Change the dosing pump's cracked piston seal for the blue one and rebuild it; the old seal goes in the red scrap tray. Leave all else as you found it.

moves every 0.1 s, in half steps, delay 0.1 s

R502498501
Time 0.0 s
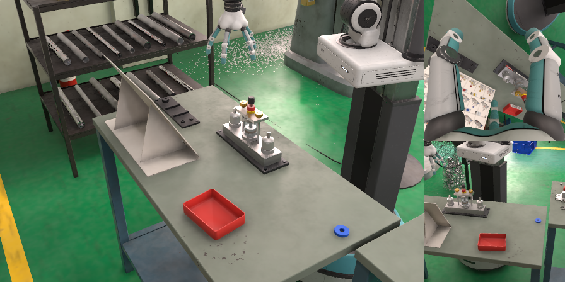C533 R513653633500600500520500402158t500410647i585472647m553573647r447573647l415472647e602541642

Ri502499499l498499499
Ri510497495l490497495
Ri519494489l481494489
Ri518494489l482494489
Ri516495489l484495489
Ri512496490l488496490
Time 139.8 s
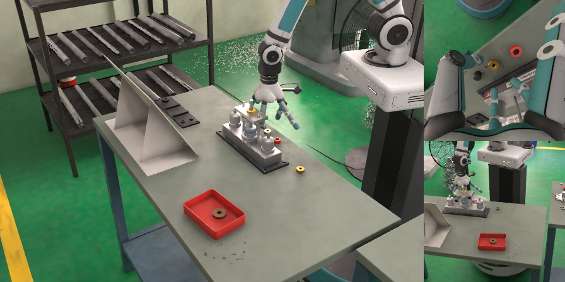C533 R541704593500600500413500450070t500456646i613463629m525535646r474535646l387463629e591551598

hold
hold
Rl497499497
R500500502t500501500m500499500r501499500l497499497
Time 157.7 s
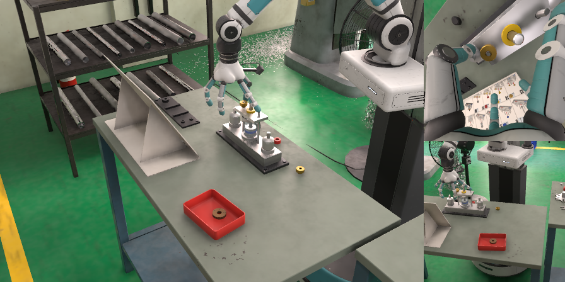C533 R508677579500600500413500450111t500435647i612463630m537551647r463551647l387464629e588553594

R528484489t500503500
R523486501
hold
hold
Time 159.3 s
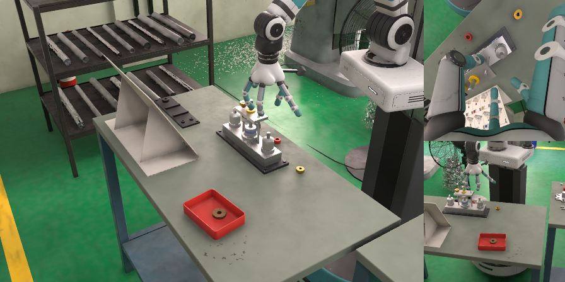C533 R537670555500600501413500450069t500457647i611464631m525535647r475534647l387464629e609543588

R568562447t500504499i502499498m498497499r502498499l501500501
R563568452t500501500m499499500r501499500l501500500
R557576456t500501500
R551584463t500504499i499500500m498497499r502497499l500500499
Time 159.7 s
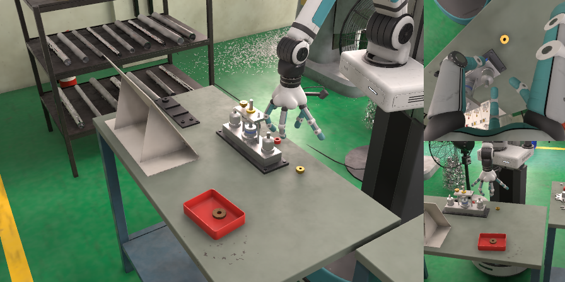C533 R551684542500600501413500450063t500461646i612463630m523532646r477532646l388464630e608546581

R540586470t500501500i501500499m500499500r500499500l497499497
R525576482t500502500i500500499m498498500r501498500l497499497
R513560493t500498501m500501501r499501501l498499498
R506532501i504499496l498499498
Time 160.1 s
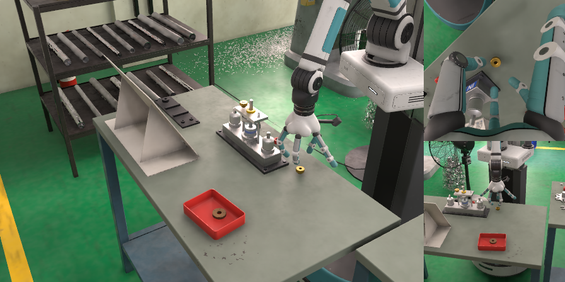C533 R560702535500600501413500450060t500462646i610464632m523531646r477531646l391465633e600553570

Ri502499498
Rl496499496
Ri503499498
R500502502t500502500i503499497m499498500r501499500
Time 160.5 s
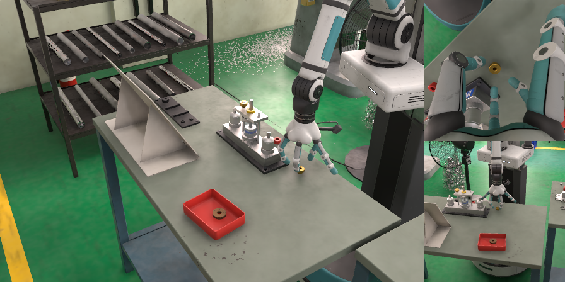C533 R561707535500600500413500450062t500461647i609464632m523532647r477531647l391464633e598555568

R500516502t500505500m497495500r503496500l496499496
R502528501t500508500m495493500r505493500
R502532501t500510500i501500499m494491500r507491500
R502526501t500511500m493490500r507490500
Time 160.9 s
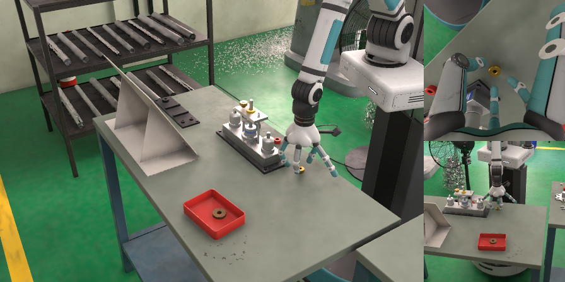C533 R561710535500600500413500450054t500465647i612463630m520528647r479528647l391465633e596557566

R502514501t500512500m493490500r507490500
Rt500512500m493490500r507490500
Rt500505499m498497499r503497499
Rt500504498i499501501m497496498r503496498l497499497
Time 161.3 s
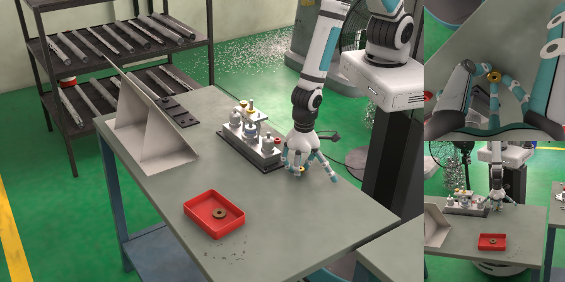C533 R561714535500600500413500450027t500479647i612463629m513517647r487518647l391465633e594559564

Rt500507495i495502505m495494495r504495496l500500499
Rt500510495i494502505m494491495r505493496l503501502
Rt500509495i494502505l505501504
Ri494502505l504501503
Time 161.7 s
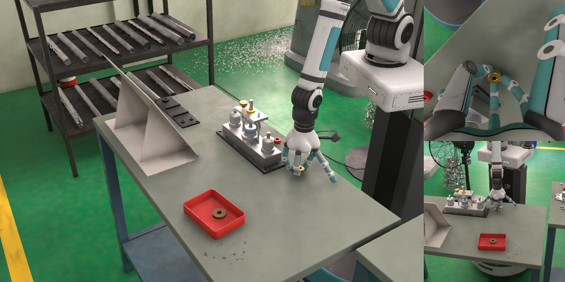C533 R561714535500600500413500450022t500481646i609465632m511516646r489515646l394466635e594559564

R501496504t500508496i494502505r504495497l502501502
R499482504t500506497i494502504m496493497r503496498l501501501
R496466507i494502504m497494497r503497498
R486444518t500505498i494502504l501500500
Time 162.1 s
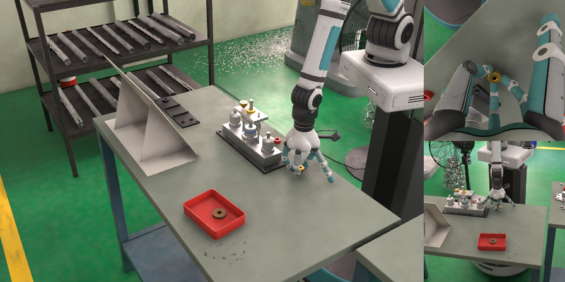C533 R561713535500600500413500450022t500482646i602467638m511516646r489515646l400467640e595559565

R474426529t500504498i493502504
R464414537m497495497r502498499
R458410541l503501502
R454410541i497501501m498496498l505502503
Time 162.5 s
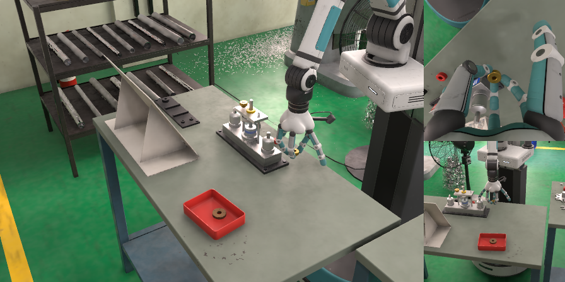C533 R555698540500600500413500450022t500481646i595469643m512516646r489515646l401468640e601551575

R455412543500498500500
R453412546l502501501
R451414546t500504498l502500501
R446420550i501500500
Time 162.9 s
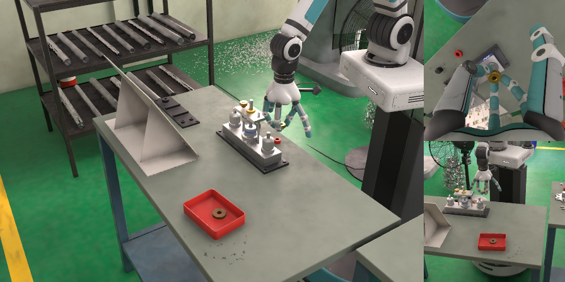C533 R545679550500600499414500449022t500481646i591470644m512516646r489515646l405469643e608544586

R446430552502498500500m498495498
R453460546
R463496535
R478528521
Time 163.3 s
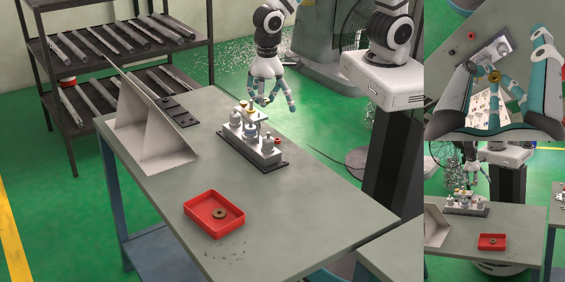C533 R533665560500600499414500448022t500481646i593470644m512516647r489515646l406469643e610543591

R492542510
R501530504
hold
hold
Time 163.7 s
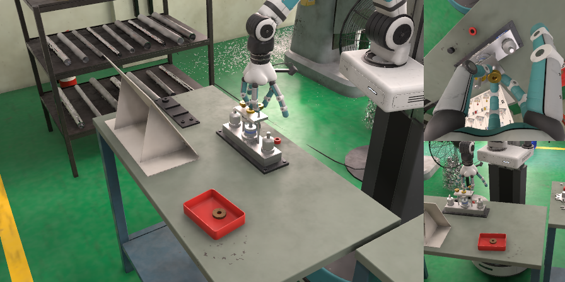C533 R530672562501600500414501448022t500481646i593470644m512516647r489515646l407469643e604545590

hold
R500510502t500505498i501499499m497494497l500500499
R500520502t500509496i500499500m495492495r503495497
R500524502t500509495i499500500m494491495r504494497l501501501
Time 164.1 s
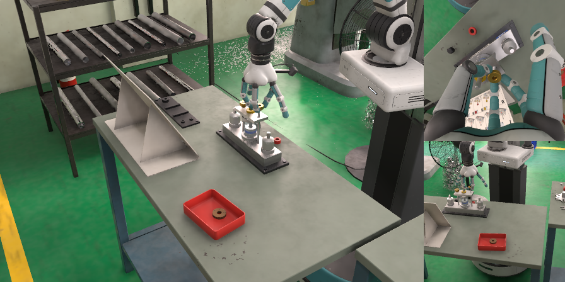C533 R530673562500600500414500449022t500481646i593470644m512516647r489515646l407469643e604545590

R503522503500506500500t500510495i497501501l503501501
R503514503500532502500l503501502
R503502503500558502500i498501501l503501501
R502498501498570500500
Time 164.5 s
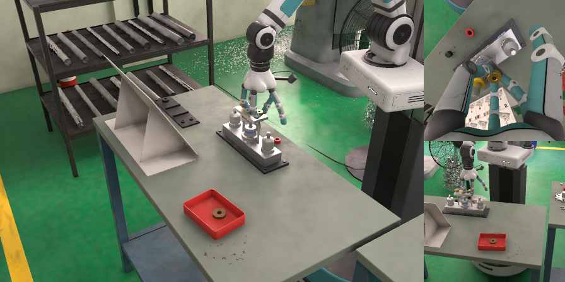C533 R530677562500600500409500458021t500481646i590471644m512515646r489515646l409470644e601547589

R502498501498568500500
R500498502500542500500
R500498502500514500500
hold
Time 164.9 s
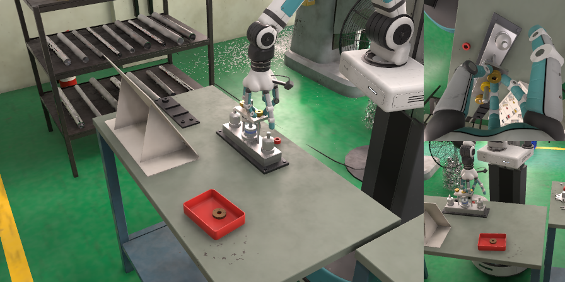C533 R530677562500600500400500501021t500482646i590471645m512515646r489515646l410471645e601546589

hold
Rt500505498m497495498r502497499
Rt500501500m499500500r500500501
Rt500499500m500501500r500501500
R503500503m501501500r500501500
Rt500499499r499501499
R500500502500498500500m501501499r499501499
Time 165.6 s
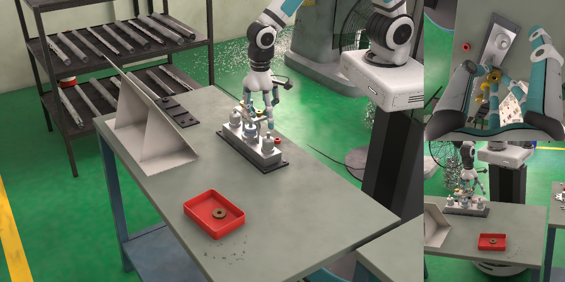C533 R530677562500600500400500502024t500480646i590471645m512517647r489516647l410471645e601546589

R499498502500496500500t500495500i502499499m503504500r496504500l498500499
R495498503500492500500t500490500i512496494m505507500r495508500l489496494
R488496503500482500500t500485500i513496492m507509500r493510501l484495491
R482496502500474500500t500487500i513496492m507510500r493511500
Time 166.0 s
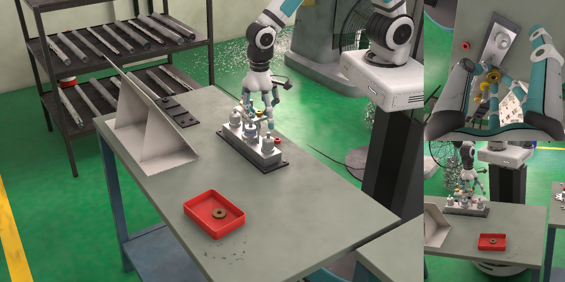C533 R529677562500600500400500498033t500475646i593470644m515520646r486519646l408470643e601547589

R478496503500468500500t500489500i510497492m507510500r492511500l488496491
R476498504500464500500t500490500i511496491m507510500r492510500l492497493
R472496502500462500500t500490500m507510500r492510500l493498494
R474496502500462500500t500489500m507510500r493510500
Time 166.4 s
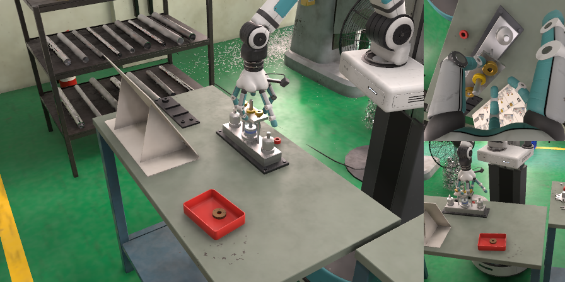C533 R524677562500600500403500475063t500459646i607465634m523531646r477531646l392465633e598548588

R478496501498468500500t500487500m507510500r493510500
R483496498498474500500t500487500i501500499m507510500r493510500
R493498479500486500500t500489500i501500499m507510500r493510500
R500498457t500493500m506509500r494509500
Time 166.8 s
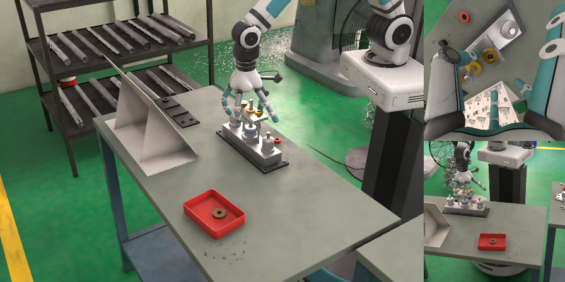C533 R519677562500600500412500452091t500444646i612463630m531542647r469542646l387464629e595550588

R504498448500500502500
R498498447r498503500
R478496452t500507501
R463498465t500509501
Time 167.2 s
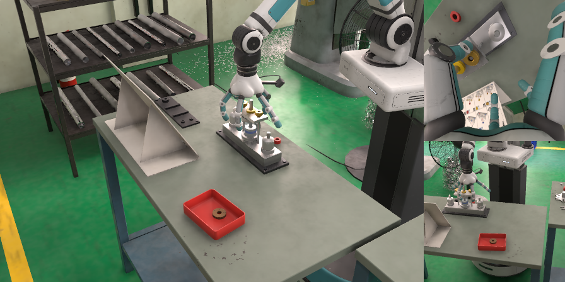C533 R519677552500600500414500450114t500430646i613463629m536550647r463551646l387464629e593552583

R470500505t500507501
R487498542t500501500
R501496557
R509496555
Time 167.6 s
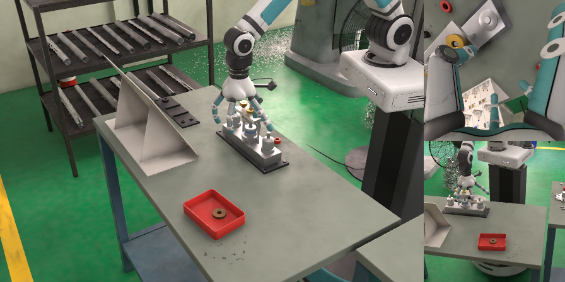C533 R513677551500600500413500450107t500440647i613463629m537551647r463551646l387464629e590554583

R526498551t500492500
R540500538t500489500
R533500499t500492500
R514498462t500499500
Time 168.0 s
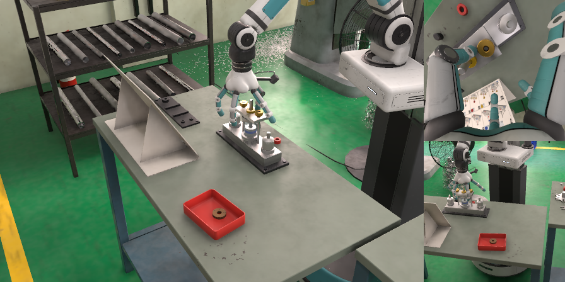C533 R517677561500600500413499450109t500437647i613463629m537551647r463551646l387464629e594551587

R502500448
R499500451t500503500
R479498456t500508500
R464496467t500510500
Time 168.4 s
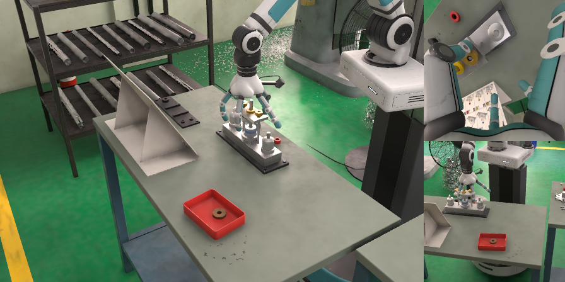C533 R519677552500600500413500450114t500429646i613463629m537551647r463551646l387464629e593552583

R470498505t500507500
R489498542t500501500
R501498555
R506498554t500496500
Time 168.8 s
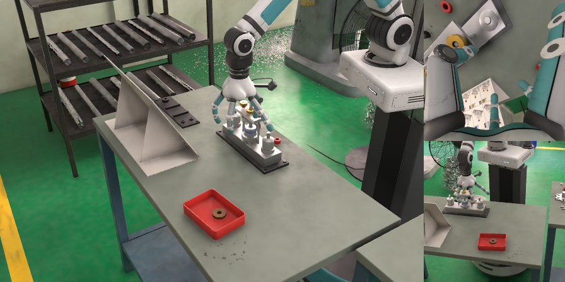C533 R513677551500600500413500450107t500441646i613463629m537551647r463551646l387464629e590554583

R524500552t500492501
R540498540t500489501
R535498500t500491500
R516498461t500499500
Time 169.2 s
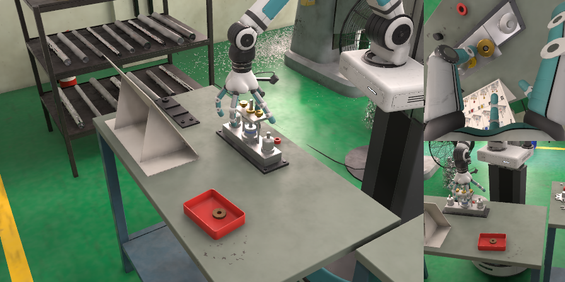C533 R517677561500600500413500450109t500437647i613463629m537551647r463551646l387464629e594551587

R502500448
R497500451t500503500
R479498456t500508500
R463498465t500510500
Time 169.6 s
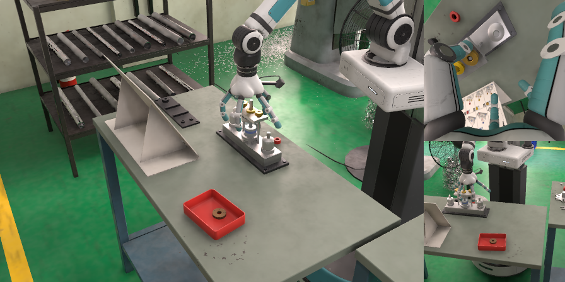C533 R519677552500600500413500450114t500430646i613463629m537551647r463551646l387464629e593552583

R470498505
R487498542t500501500
R499496558t500498500
R507498556
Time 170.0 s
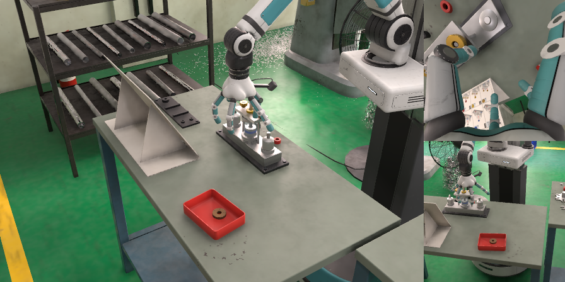C533 R513677551500600500413500450107t500440646i613463629m537551647r463551646l387464629e590554583

R526500549t500492500
R542500538t500490500
R533498501t500493500
R514498464t500499500
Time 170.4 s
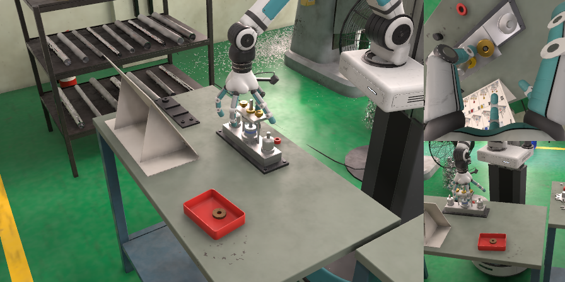C533 R517677561500600500413500450109t500437646i613463629m537551647r463551646l387464629e594551587

R502500448t500501500
R498500449t500503500
R479498454t500508501
R465496463t500510501
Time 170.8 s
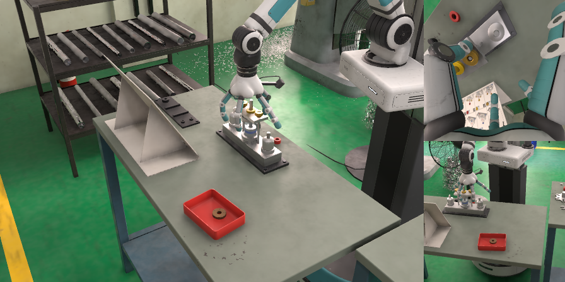C533 R519677552500600500413500450114t500429646i613463629m537551646r463551646l387464629e593552583

R473498482
R493498496t500501500
Rt500499500
Rt500498500
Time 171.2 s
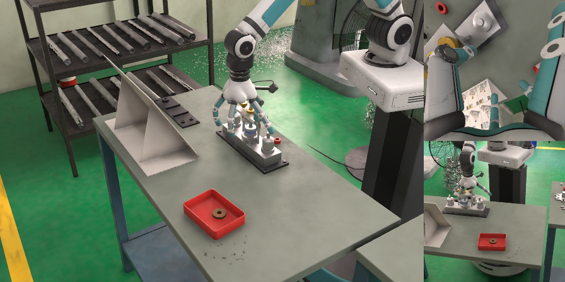C533 R514677546500600500413500450108t500439647i613463629m537551646r463551646l387464629e590555581

R501498506
R498498527
R497498548
R499498558
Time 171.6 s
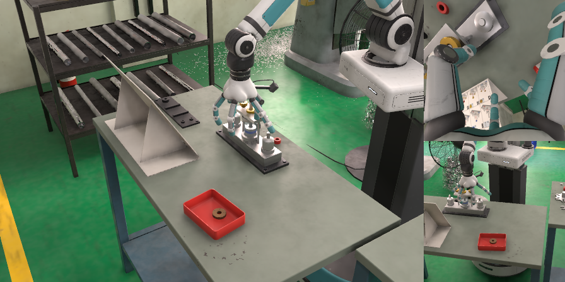C533 R514677548500600500413500450109t500437647i613463629m537551646r463551646l387464629e590555582

R507500556
R526500551t500492500
R542500539t500489500
R533498501t500491500
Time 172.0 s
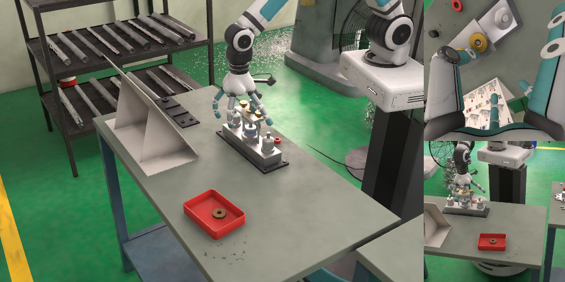C533 R515677559500600500413499450106t500442647i613463629m537551646r463551646l387464629e592552586

R514498462t500499500
R502500448t500502500
R497500451
R479498456t500508500
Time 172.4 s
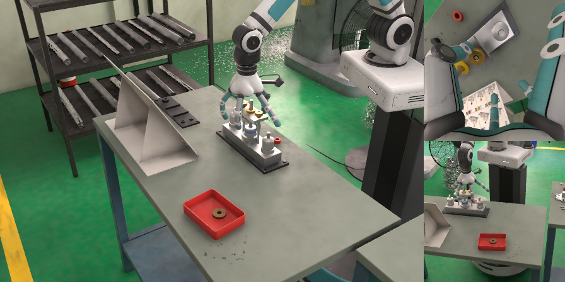C533 R519677555500600500413500450114t500430646i613463629m537551646r463551646l387464629e594551585

R463498465t500510500
R470498503t500508500
R487498542t500501500
R499496558t500498500
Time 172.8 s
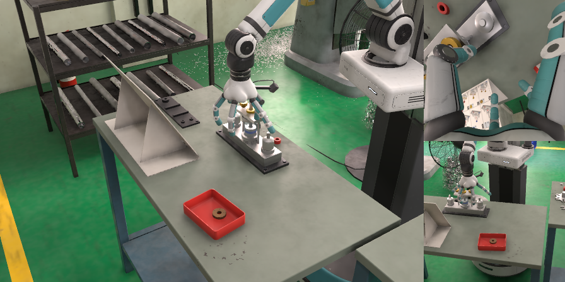C533 R514677548500600500413500450108t500439646i613463629m537551646r463551646l387464629e590555581

R507498556
R526500549t500492500
R542500538t500490501
R533498501t500493500
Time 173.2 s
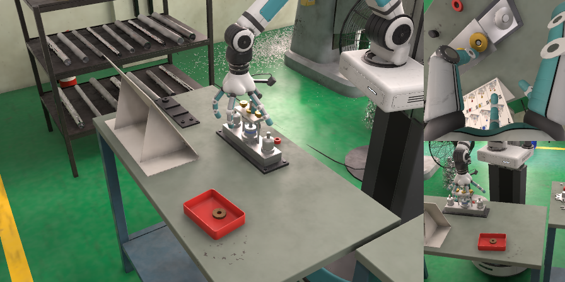C533 R515677559500600500413500450107t500441646i613463629m537551646r463551646l387464629e592552586

R514498464t500499500
R502500448t500501500
R496500449t500503500
R479496454t500508501
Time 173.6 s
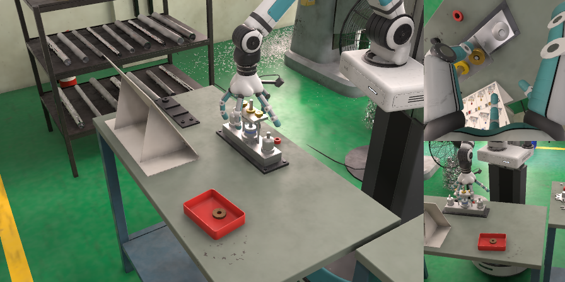C533 R519677555500600500413500450114t500430646i613463629m537551646r463551646l387464629e594551585

R463496465t500510501
R470498505t500508500
R489500542t500501500
R501498557
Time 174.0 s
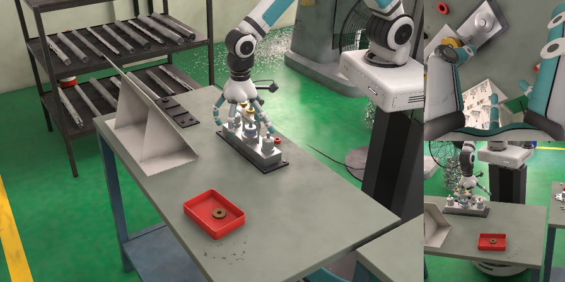C533 R513677548500600500413500450108t500439647i613463629m537551646r463551646l387464629e590555581

R506496554t500496500
R524500552t500492500
R540500540t500489500
R535498500t500492500
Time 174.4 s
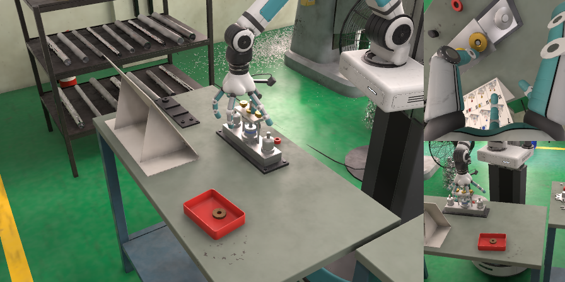C533 R515677559500600500413499450106t500442647i613463629m537551646r463551646l387464629e592552586

R516498461t500499500
R502500448
R497500451t500503500
R479498454t500508500
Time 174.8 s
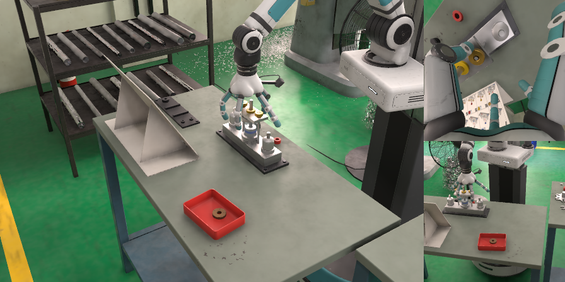C533 R519678555500600500413500450114t500430646i613463629m537551646r463551646l387464629e594552584

R463496465t500510500
R470498505t500507500
R487498542t500501500
R499496558t500498500
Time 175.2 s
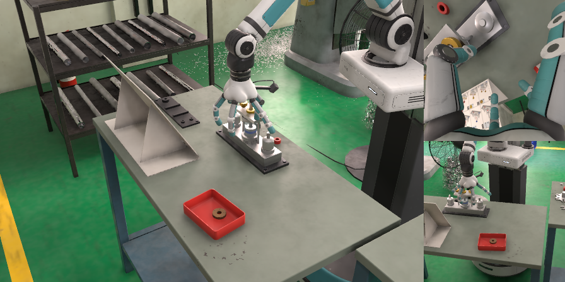C533 R514678548500600500413500450108t500439646i613463629m537551646r463551646l387464629e590555581

R506498554
R526500549t500492500
R542500538t500490501
R535498500t500491500
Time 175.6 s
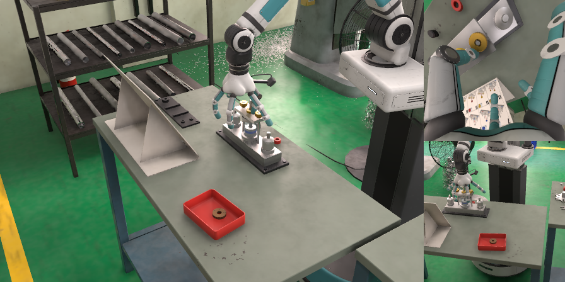C533 R515677559500600500413499450106t500442646i613463629m537551646r463551646l387464629e592552586

R514498464t500499500
R502500448
R497500451t500503500
R479498456t500508501
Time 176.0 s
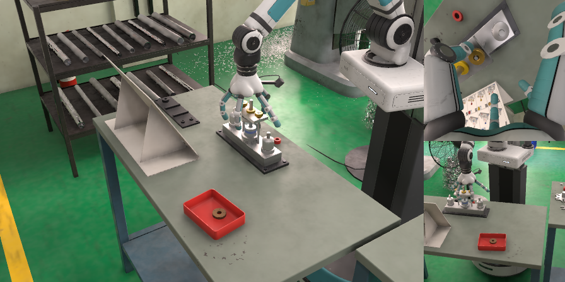C533 R519678555500600500413500450114t500430646i613463629m537551646r463551646l387464629e593552584

R463498465t500510501
R470498503t500508500
R487498542t500501500
R501496557
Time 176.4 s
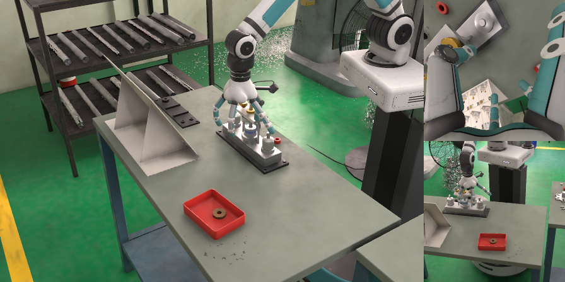C533 R514678548500600500413500450108t500439647i613463629m537551646r463551646l387464629e589555581

R506496554t500497500
R524500552t500492500
R542500539t500488500
R533498501t500494500
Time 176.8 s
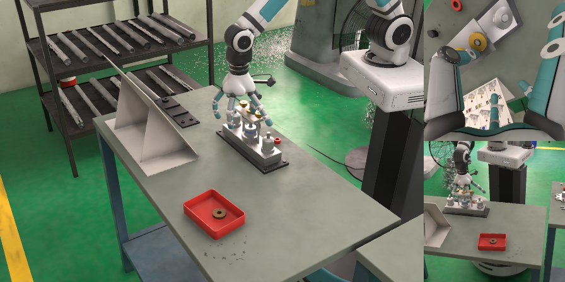C533 R515678559500600500413500450107t500441647i613463629m537551646r463551646l387464629e591552586

R517498465t500499500
R519500469t500502500
R529500491
R521496503
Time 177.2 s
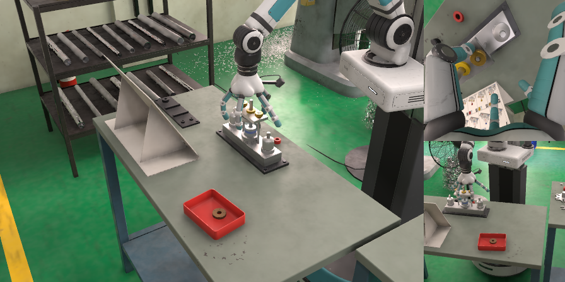C533 R521678556500600500413500450111t500434646i613463629m537551646r463551646l387464629e595551585

R509496504
hold
hold
R508498506500494502500t500501500m499498500r501498500
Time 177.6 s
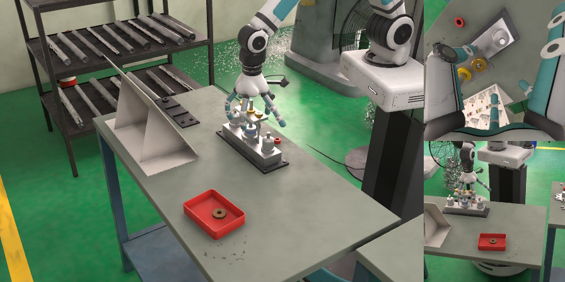C533 R523678556500600500413500450109t500437646i613463629m537551646r463551646l387464629e596550586

R515498513501488506500t500505500m497495500r503495500
R518498516502480508500t500508500m495493500r505493500
R519498518502472508500t500511500m494491500r506491500
R518498516504462507500t500511500m493491500r507491500
